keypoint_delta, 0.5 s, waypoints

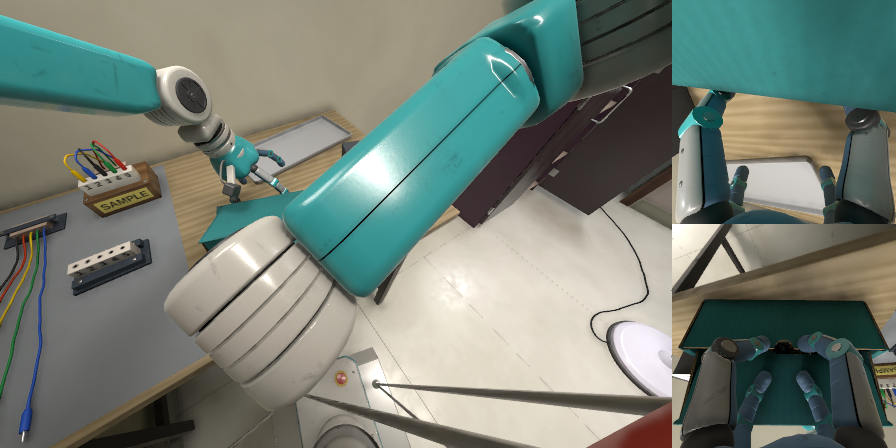R -65 295 153, -15 83 54, -84 -39 37, 44, tips 0 -28 123, 28 0 123, 0 29 123, -29 0 122. L -157 343 355, 30 94 17, -45 29 -84, 126, tips 0 70 123, 68 0 123, 0 -69 123, -70 0 123. Base. Head -17 53. Camera 397, 0 80 60, 100 0 0

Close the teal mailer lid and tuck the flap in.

R495524522514513465502520477t500500500i501500500m500505501r494500502 L501501499498501495504498502t500500500i507500497m500500500r500500500
